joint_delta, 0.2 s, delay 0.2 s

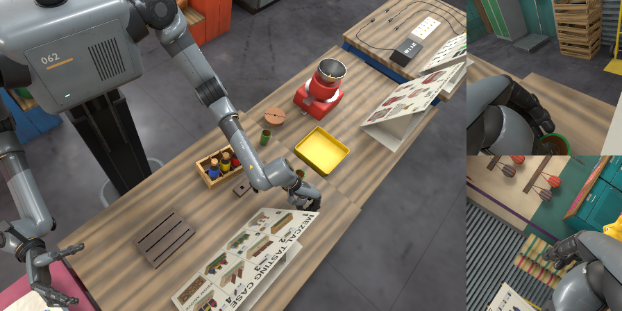R joints -30 12 1 101 -32 33 138, 459 -284 218, 60 79 14, 80 -60 0, 96, tips 17 -13 122, 29 106 123, 6 107 125, -18 107 121. L joints 24 20 -16 63 -11 -57 98, 694 362 73, 36 -16 -92, -41 -91 0, 12, tips 17 -33 124, 25 -61 124, 6 -61 124, -13 -40 66. Torso joints 816. Camera 748 -97 979, -35 38 -86, 63 78 8

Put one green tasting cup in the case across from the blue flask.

Rt500500500i500500500m500500500r500500500 L500500500500500500500488t500492500i500507500m500508500r500500499
